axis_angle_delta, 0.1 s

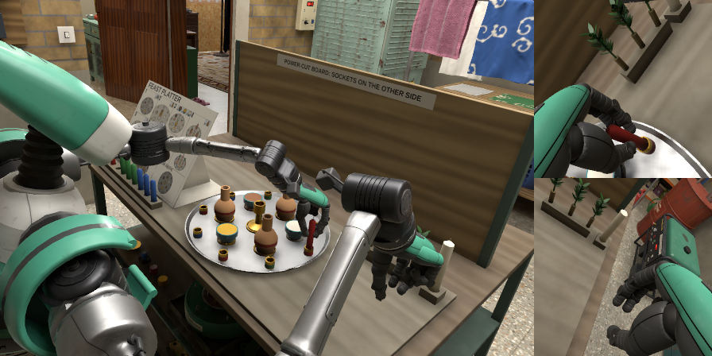R 448 -460 207, -1 0 -100, 99 -12 -1, 23, tips 15 28 124, 24 66 125, 6 66 125, -10 40 66, -22 39 59. L 605 -163 83, 3 -2 -100, -90 43 -3, 6, tips 15 -36 124, 24 -57 125, 6 -58 125, -10 -43 56, -22 -42 51. Base. Camera -29 -672 620, 61 65 -45, 75 -65 7

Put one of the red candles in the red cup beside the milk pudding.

right position: 0.0 0.0 0.0; gripper: 2.3; thumb: 0.0 0.0 0.0; index: 0.0 0.0 0.0; middle: 0.0 0.0 0.0; ring: 0.0 0.0 0.0; little: 0.0 0.0 0.0
left position: 0.1 0.1 -1.1; gripper: 0.0; thumb: 0.3 -1.7 -0.6; index: -0.3 1.2 -0.5; middle: 0.0 0.6 -0.2; ring: 0.0 0.0 0.0; little: 0.1 0.1 0.1
base: 0.0 0.0 0.0
